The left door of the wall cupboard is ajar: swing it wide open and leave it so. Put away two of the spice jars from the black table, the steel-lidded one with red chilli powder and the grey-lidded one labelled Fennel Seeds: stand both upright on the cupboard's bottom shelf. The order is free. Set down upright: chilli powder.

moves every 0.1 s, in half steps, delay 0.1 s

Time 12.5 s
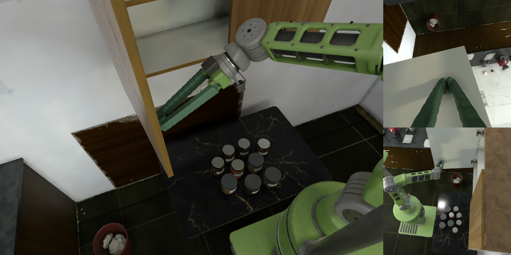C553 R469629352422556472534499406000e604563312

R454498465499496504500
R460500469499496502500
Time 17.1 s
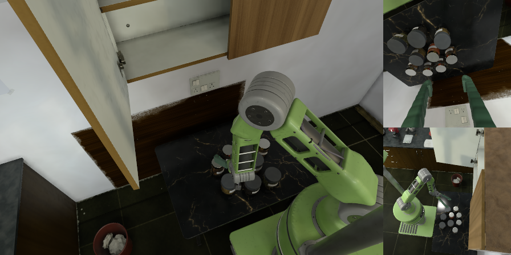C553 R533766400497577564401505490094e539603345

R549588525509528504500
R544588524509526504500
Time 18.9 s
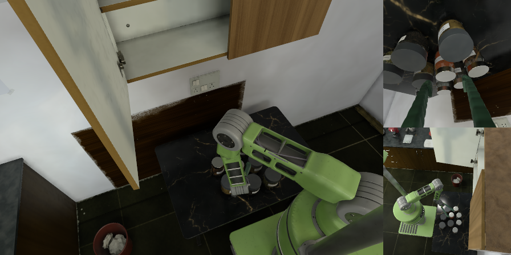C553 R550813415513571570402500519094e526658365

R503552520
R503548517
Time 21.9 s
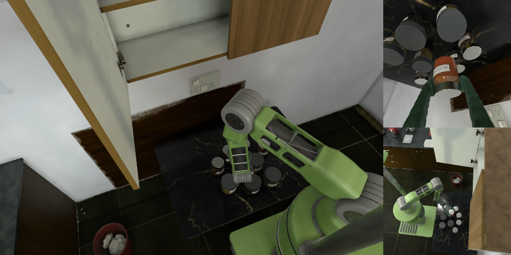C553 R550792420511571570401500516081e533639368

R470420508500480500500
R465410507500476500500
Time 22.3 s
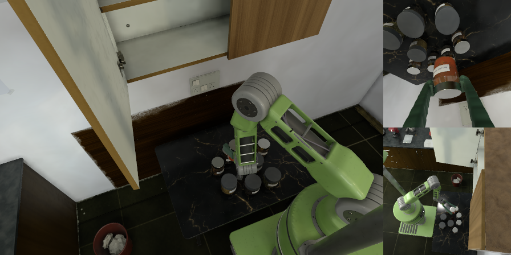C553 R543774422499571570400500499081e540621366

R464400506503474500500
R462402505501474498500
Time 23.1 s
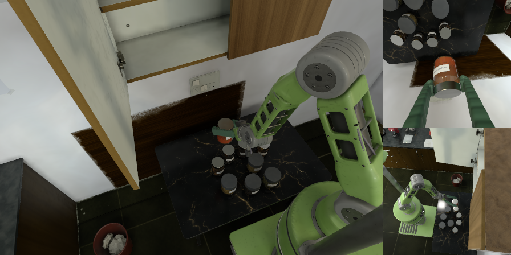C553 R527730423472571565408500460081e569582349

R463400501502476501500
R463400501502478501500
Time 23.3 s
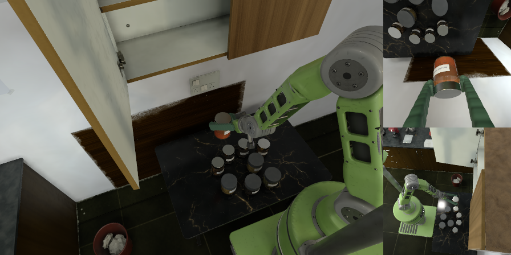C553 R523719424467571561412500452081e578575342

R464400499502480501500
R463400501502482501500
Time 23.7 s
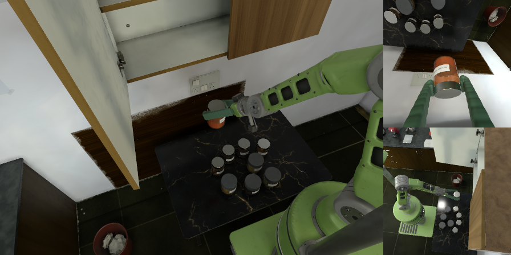C553 R514697424458571556421500439081e591567330

R458400500502488501500
R458400500502490501500
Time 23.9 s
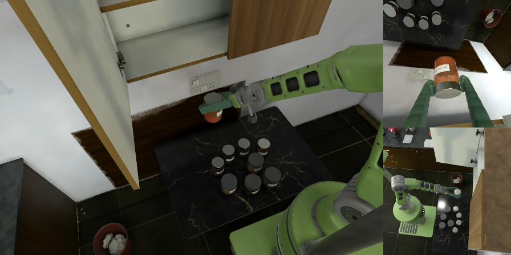C553 R510686424455571553424500435081e595565325

R457400501502492501500
R457402506
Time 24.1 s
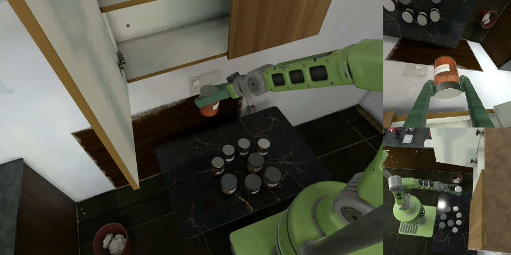C553 R505673424453571551427500432081e599564320

R454404509502498501500
R452406512
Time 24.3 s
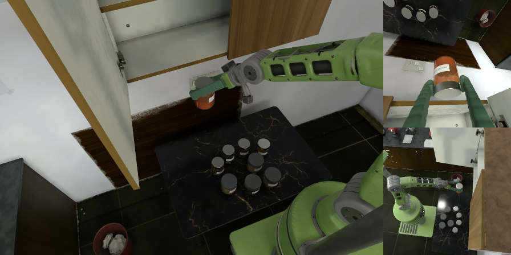C553 R500662425453572551427501432081e600564318

R450408518
R449414527
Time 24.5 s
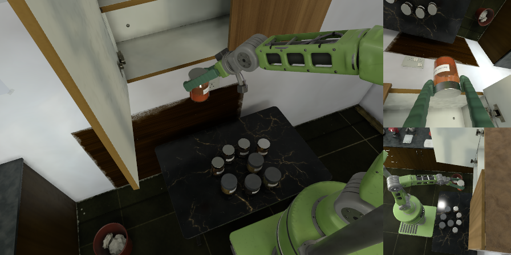C553 R495652427453572551427501431081e598564319

R444418534502502504500
R440428546502504504500
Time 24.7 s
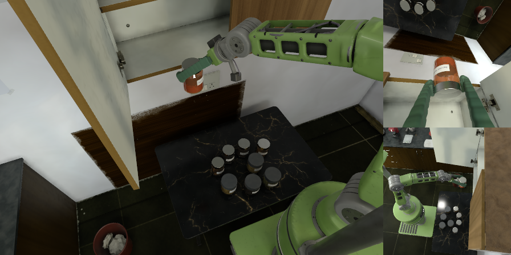C553 R489643431453572551427500432081e595565322

R439440558502506501500
R439458569503506502500
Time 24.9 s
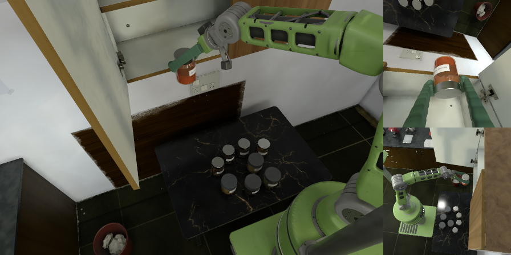C553 R482636437454572552425500434081e589567327

R438472574502506504500
R443482570502504504500
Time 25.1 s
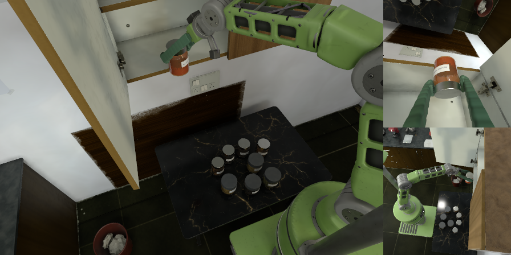C553 R477634443455572553424500435081e585569331

R449490565503502502500
R454496558505502503500
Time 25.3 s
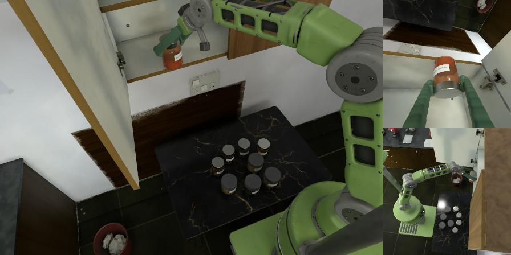C553 R471632451456572553423500436081e578573338

R458500551
R465504542
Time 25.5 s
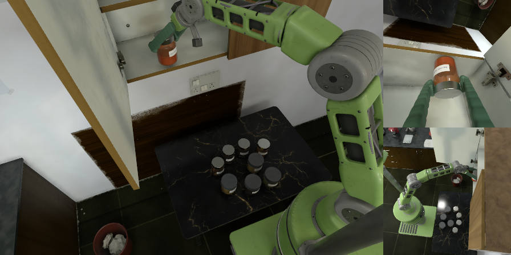C553 R465633459456571554423500437081e570580346

R470508535
R476510530
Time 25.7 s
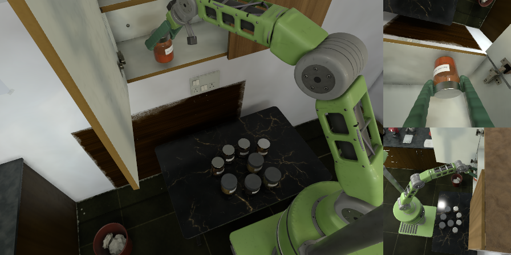C553 R462634462455571554423500437081e568582348

R481512523
R487514515
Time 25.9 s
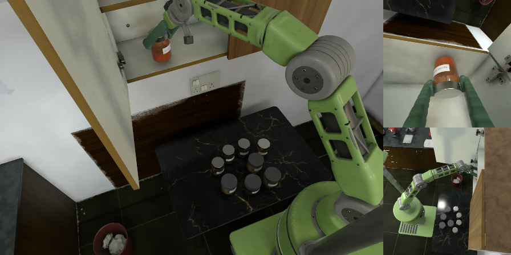C553 R459636466455571555423500437081e564587353

R493516510
R497516505
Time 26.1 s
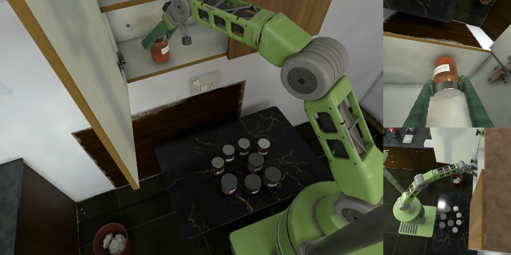C553 R458638467455571555423500437081e563588354

R499514502
R500508500
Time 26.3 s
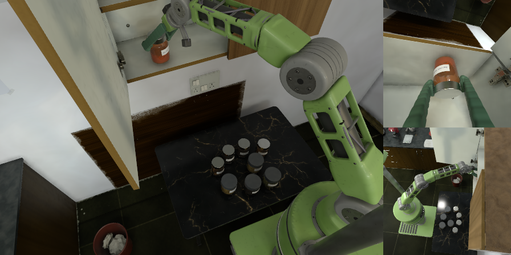C553 R457639467455570555423500437081e563588354

hold
hold
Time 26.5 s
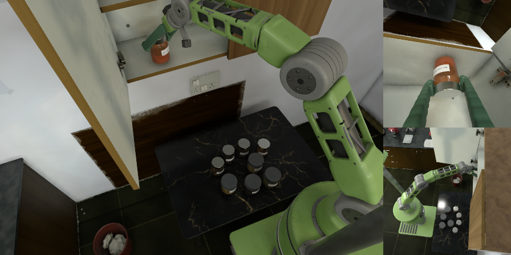C553 R458639467455570555423500437081e563588354

R500502500498500499523
R500500500
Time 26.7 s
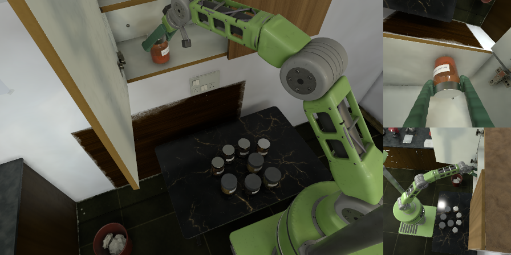C553 R458639467455570555423500437081e563588354

R500500500500500500500
hold
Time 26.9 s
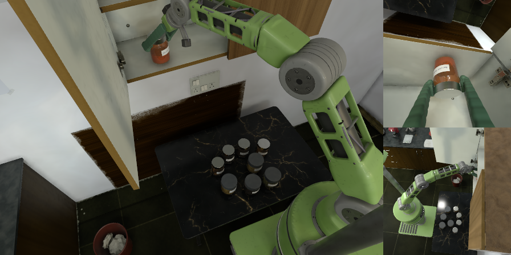C553 R458639467455571554423500437088e563588354

hold
hold
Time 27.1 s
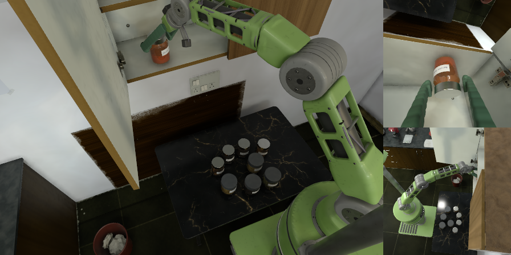C553 R458639467455571555423500437101e563588354

hold
hold
R513498485
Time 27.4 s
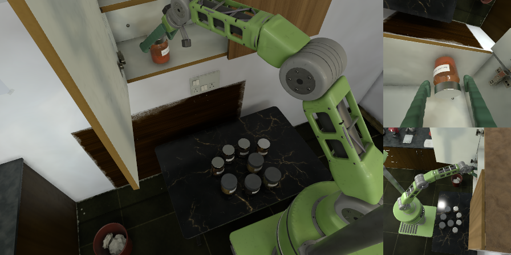C553 R458639467455571555423500437104e563588354

R529498466
R545494444
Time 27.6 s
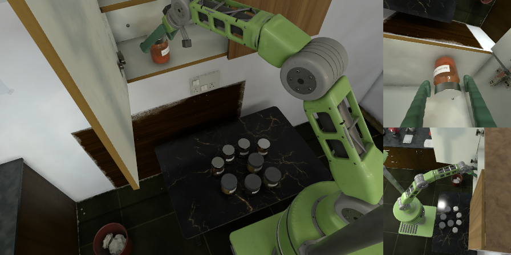C553 R459639465455571555423500437104e566584350

R556496432
R565510429
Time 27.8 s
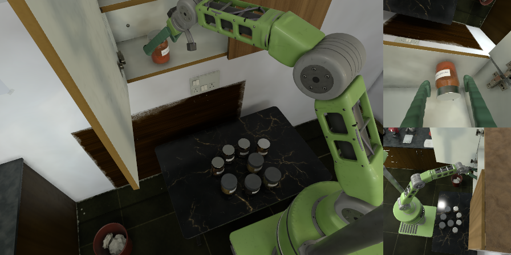C553 R463639460455570555423500437104e569581347

R573526432500500497500
R577542444501500496500
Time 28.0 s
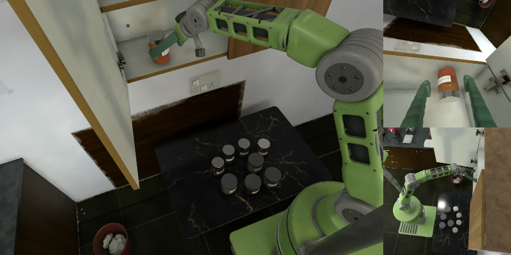C553 R472640450455570556423500437104e581572336

R577558454501500496500
R576568466503500495500
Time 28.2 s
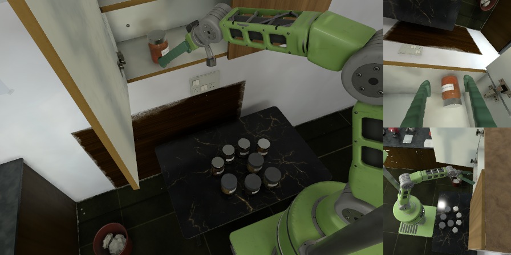C553 R479643445455569556423501436104e584570333

R576572473503502495508
R572576478502500494500
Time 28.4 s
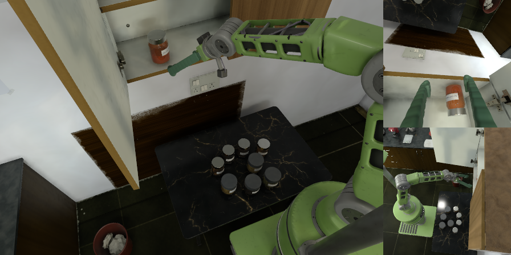C553 R487651441455569558423503436104e589567328

R572578482
R571580487501498496500
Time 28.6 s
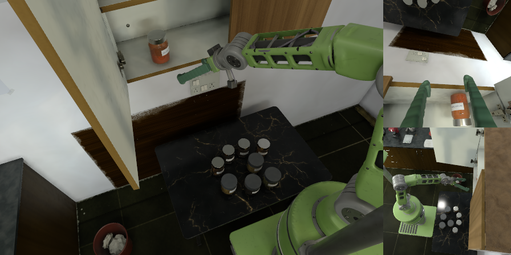C553 R495659439456568559423505436104e593566326

R569580485
R568580487501498496500
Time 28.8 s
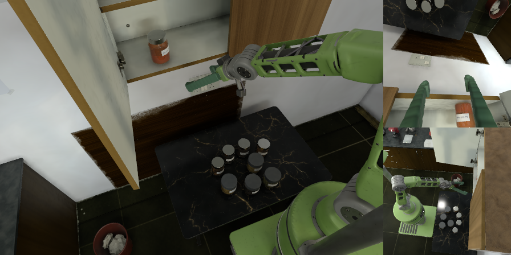C553 R503668437456568559424506436112e595565325

R566582490500496497500
R566584490498496496500
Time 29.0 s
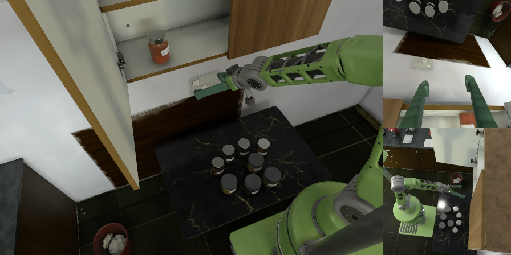C553 R511677435456568558424507435112e596565325

R569584490495494497500
R567582489496494499500
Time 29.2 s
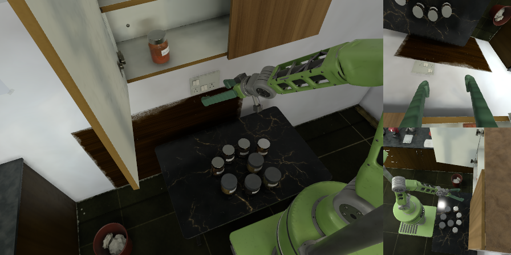C553 R520689434456569557426508433112e597566329

R567584489496494499500
R567582489494492498500
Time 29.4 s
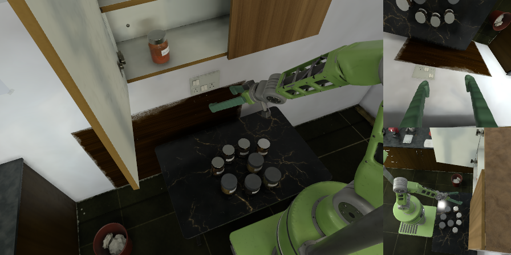C553 R528698433454570555428506431112e597567334

R567582489494492498500
R568582487494492498500
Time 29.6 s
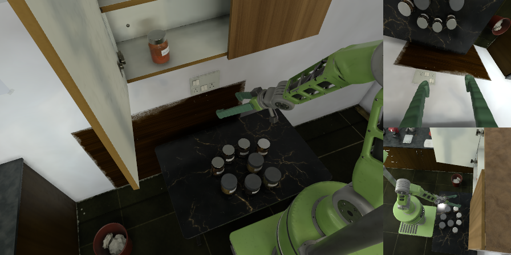C553 R533705432452571552430505429112e597568337

R568582484493492500500
R568582484493492500500
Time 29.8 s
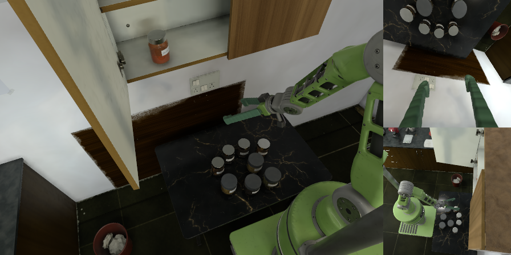C553 R543716430450572548433503426112e599572349

R569582483493492500500
R569580483493492500500
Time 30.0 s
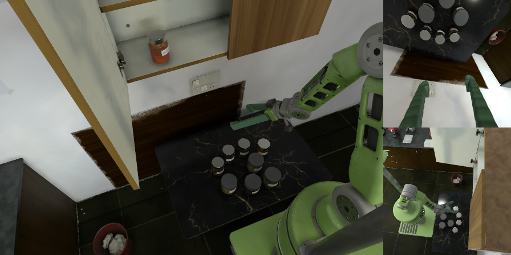C553 R550726428448573544436501423112e602577358

R568578480493494500500
R569578475494494501500
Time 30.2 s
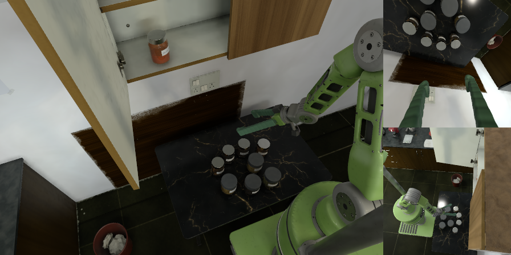C553 R556732426446574541438499422112e604579363

R569576473496496499500
R570576471497496500500
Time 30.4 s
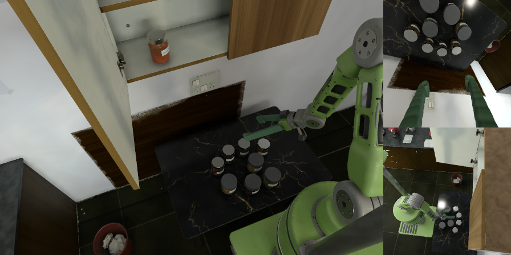C553 R564741423445574538440497420112e610585371

R569574465
R570574464499498502500
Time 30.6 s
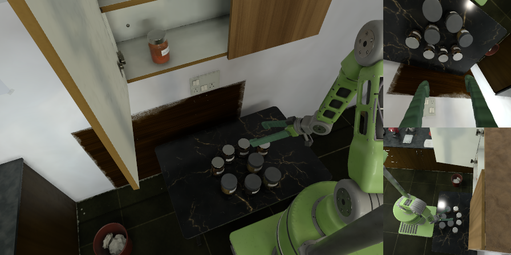C553 R571749420444574537441495419112e617592379

R568572463
R567572462501500498500
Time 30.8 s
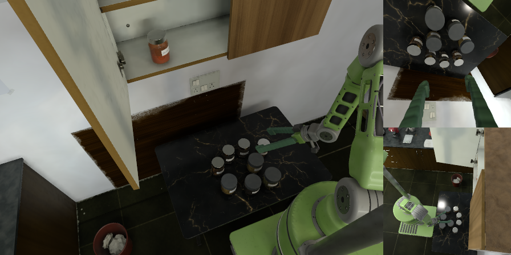C553 R581760415442573536442494419112e632605387

R565574460503502500500
R565574458503502500500
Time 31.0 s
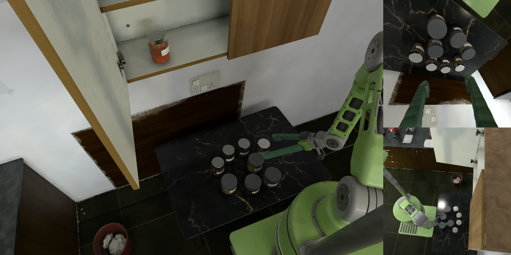C553 R586766411442573536443495418112e637609389

R563576459504502498500
R559578458504504498500
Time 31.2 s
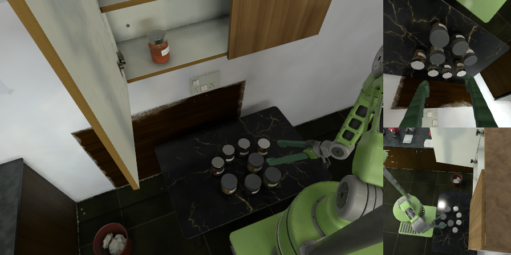C553 R595776406442572538442496419112e655625391

R554582462504504498500
R546584469504504498500
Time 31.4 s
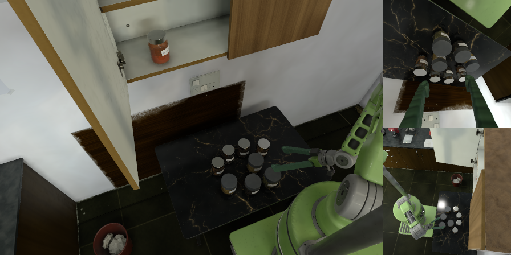C553 R602785401442571541441498420112e666637389

R533584477502504497500
R511576491
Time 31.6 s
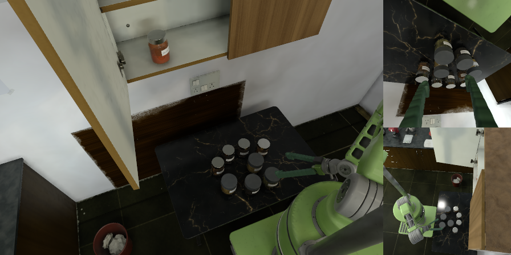C553 R606792399443570542440499420112e671643388

R496564502
R490548507
